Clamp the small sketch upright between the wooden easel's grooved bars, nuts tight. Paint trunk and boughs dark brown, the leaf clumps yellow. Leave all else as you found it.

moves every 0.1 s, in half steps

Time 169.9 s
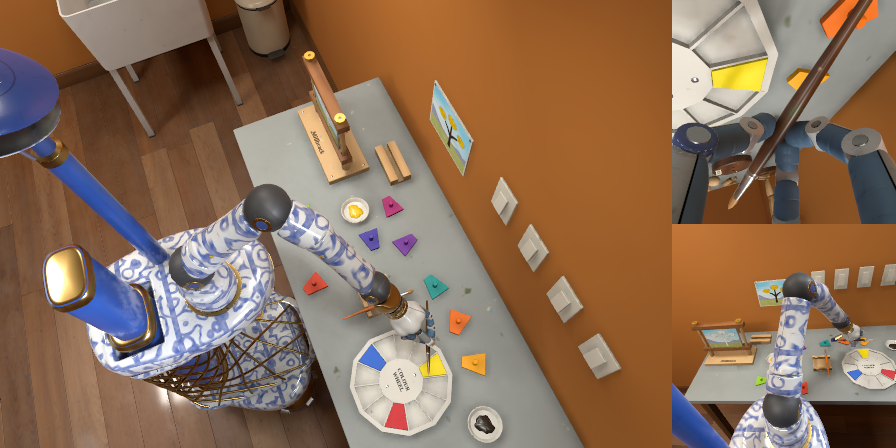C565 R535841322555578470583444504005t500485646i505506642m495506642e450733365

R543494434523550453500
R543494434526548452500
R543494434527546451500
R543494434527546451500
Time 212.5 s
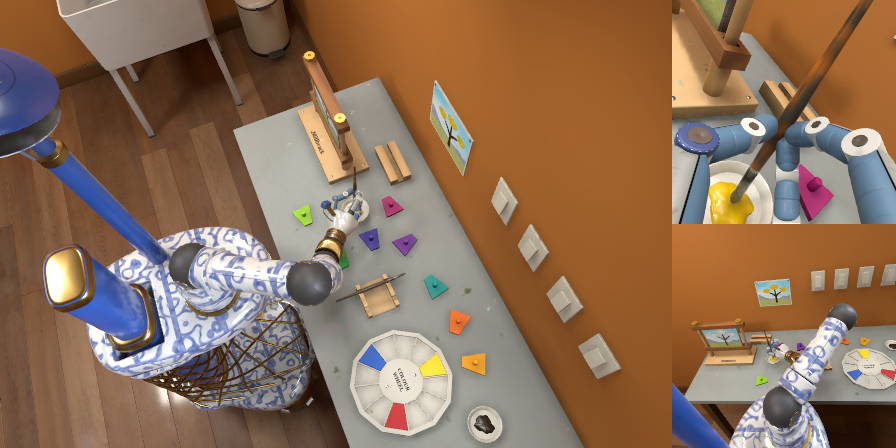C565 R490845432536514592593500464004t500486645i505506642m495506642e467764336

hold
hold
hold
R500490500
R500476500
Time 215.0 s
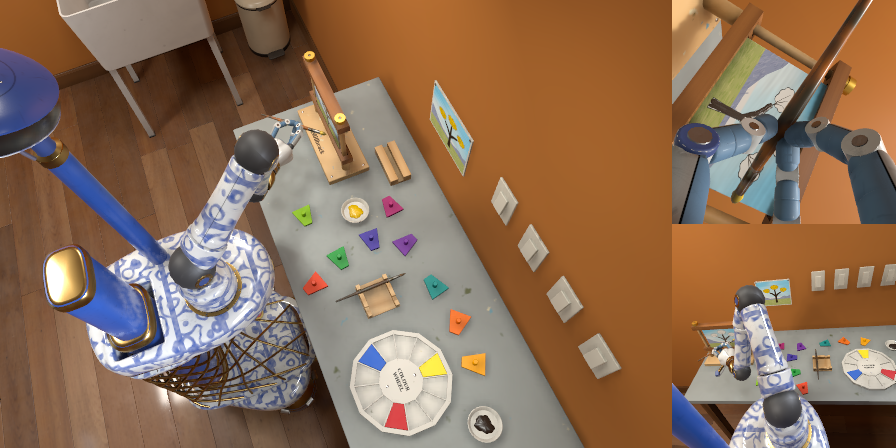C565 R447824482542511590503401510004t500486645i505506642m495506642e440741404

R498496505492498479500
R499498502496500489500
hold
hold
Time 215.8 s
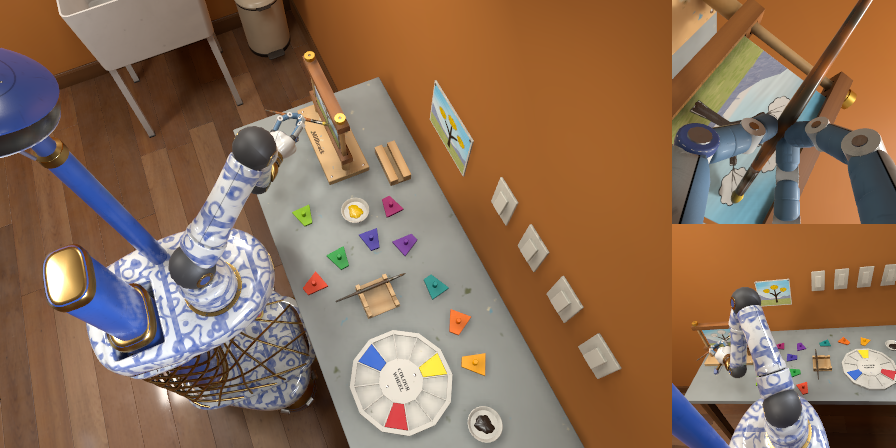C565 R449824488542510590495401513004t500486645i505506642m495506642e439742407

R512502523
R505502513
R502500510
R505500509
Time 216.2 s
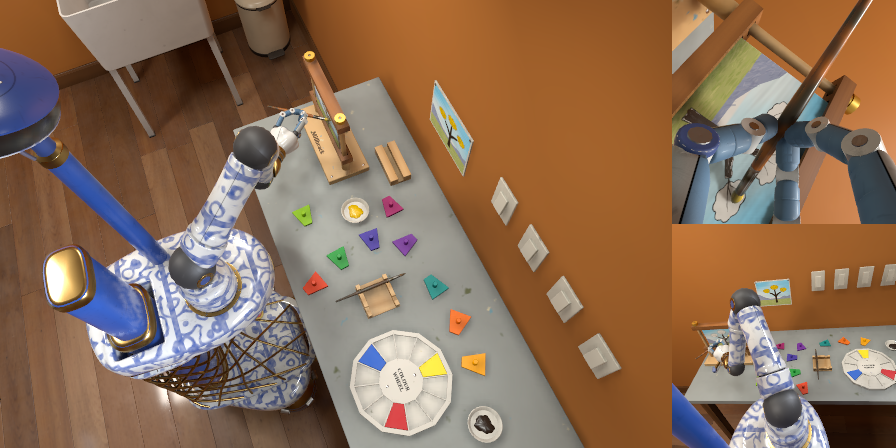C565 R451825492542510590495401513004t500486645i505506642m495506642e439744408

R504500506
hold
hold
R501500498
R503500499
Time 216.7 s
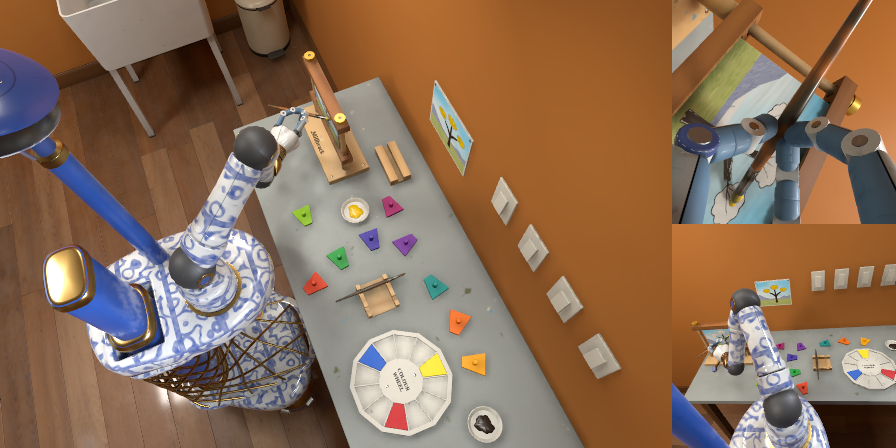C565 R451825493542510590495401513004t500486645i505506642m495506642e439744409

R503500499500498500500
hold
hold
hold
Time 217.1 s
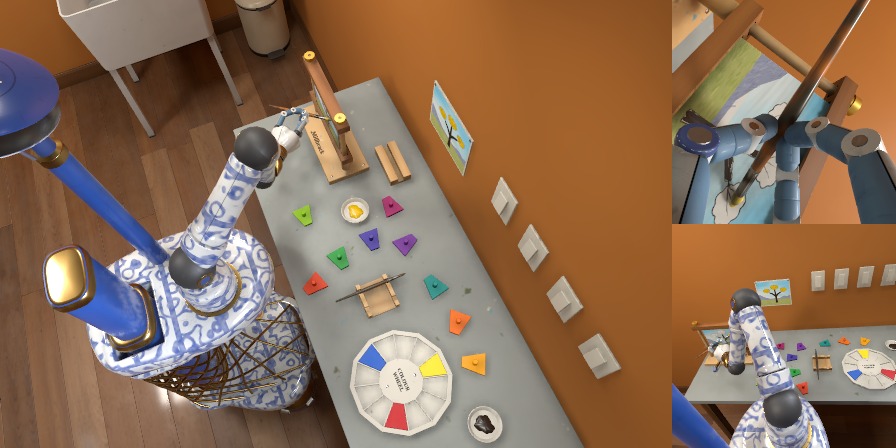C565 R452825493542510590495401513004t500486645i505506642m495506642e439744408

R502498495
R505500489
R505500489
R505502494500502500500
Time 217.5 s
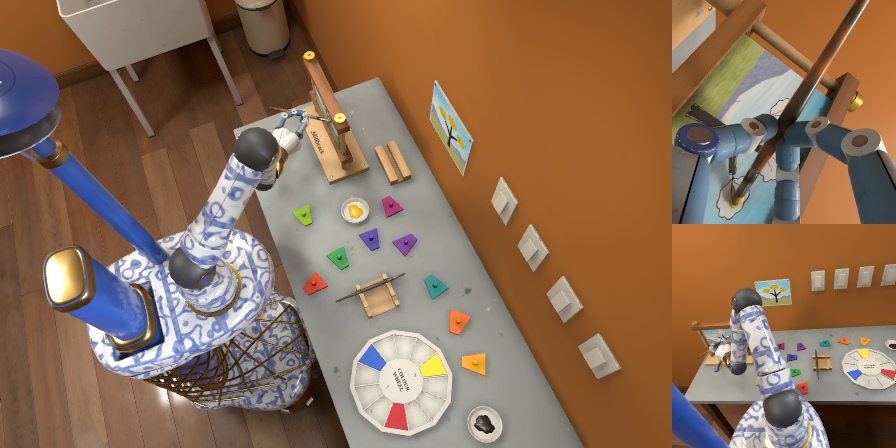C565 R452825491542510590495401513004t500486645i505506642m495506642e440743407

R503504497
R499506502
R496506509
R494504513
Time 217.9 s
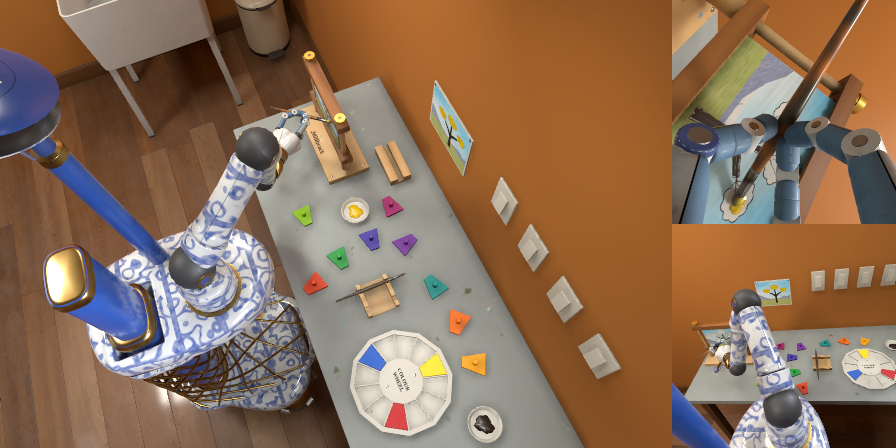C565 R452826492542510590495401513004t500486645i505506642m495506642e440745409

R494500513
R494496513
R497494512
R498492510
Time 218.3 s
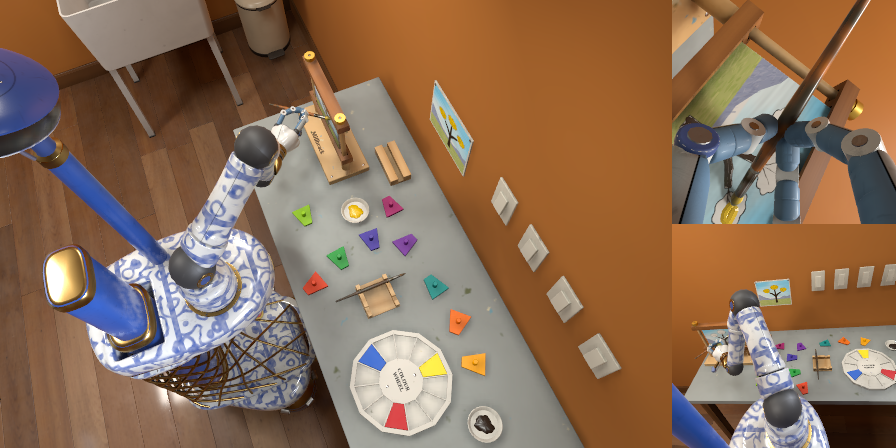C565 R451826495542510590495401513004t500486645i505506642m495506642e439745410

R498490504
R501488498
R502490495
R502490495
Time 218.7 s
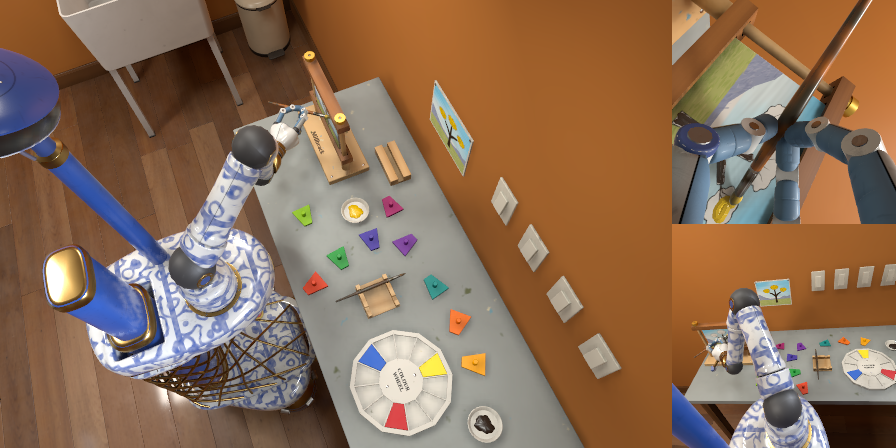C565 R451824494542510590495401513004t500486645i505506642m495506642e438743409

R503494493
R505500489
R507502485
R507502484
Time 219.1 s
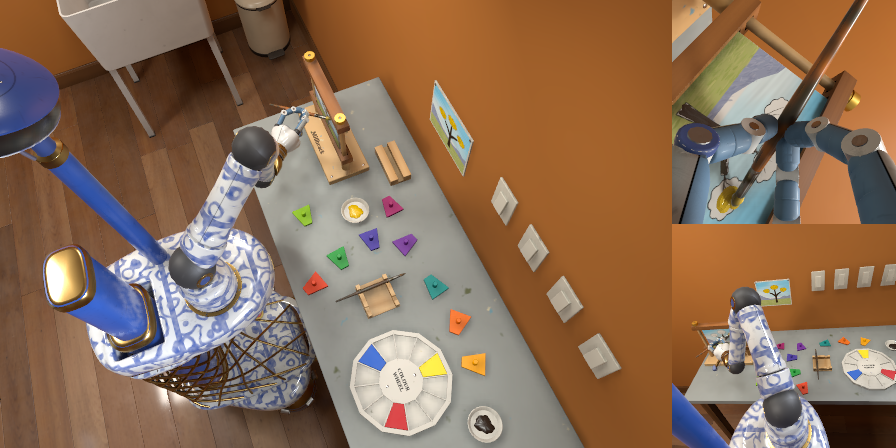C565 R452823492542510590495401513004t500486645i505506642m495506642e439742407

R506502483
R506506483
R505512489
R502514496
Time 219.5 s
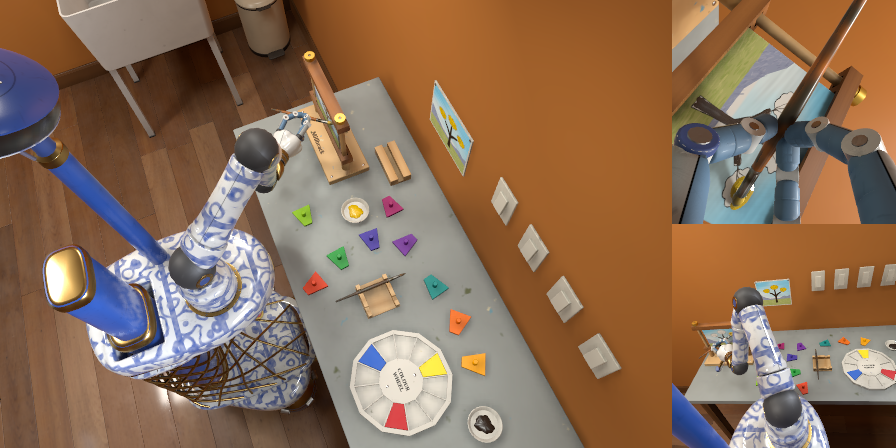C565 R453825489542510590495401513004t500486645i505506642m495506642e440743407

R498510504
R498506505
R498506505
R498508505
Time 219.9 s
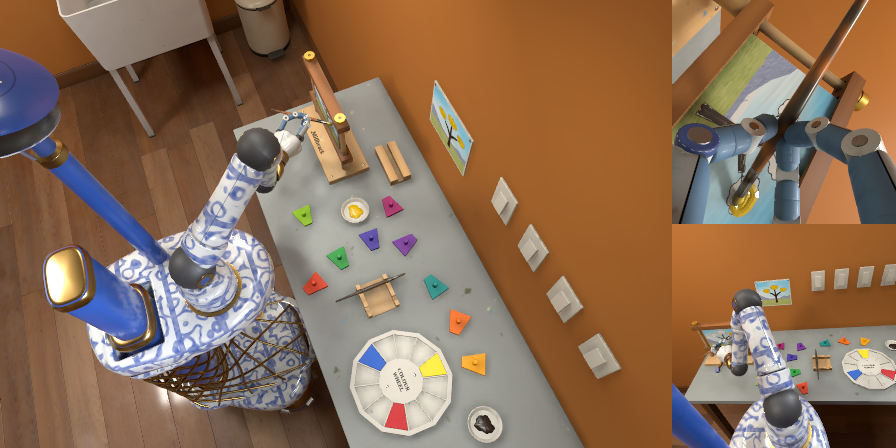C565 R453827490542510590495401513004t500486645i505506642m495506642e441745408

R499506508
R498504510
R495502511
R495502511
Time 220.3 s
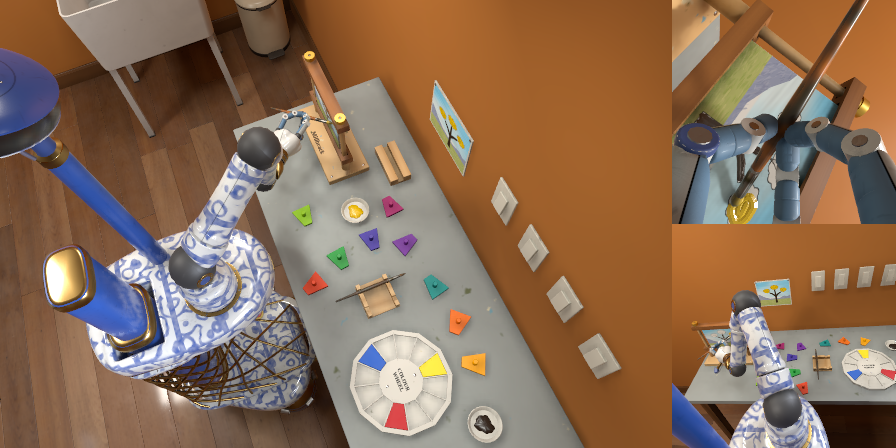C565 R452828492542510590495401513004t500486645i505506642m495506642e441746410

R495500511
R496498514
R496494514
R494492513
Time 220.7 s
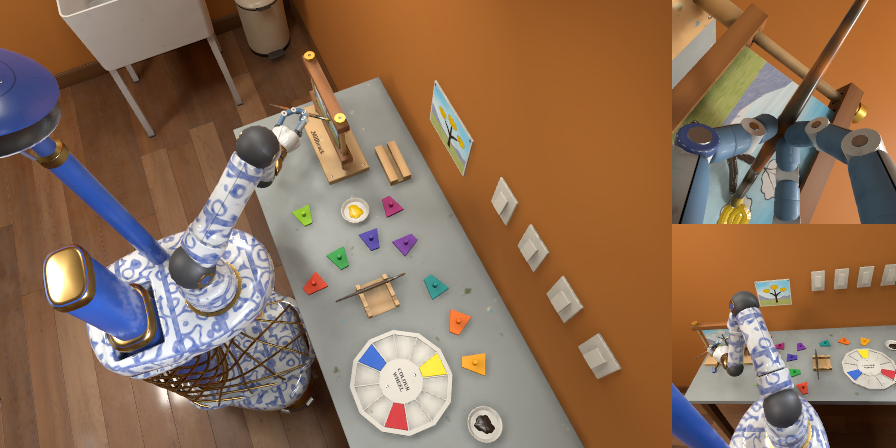C565 R451828495542510590495401513004t500486645i505506642m495506642e440746411

R495488511
R495486511
R498486505
R500486500
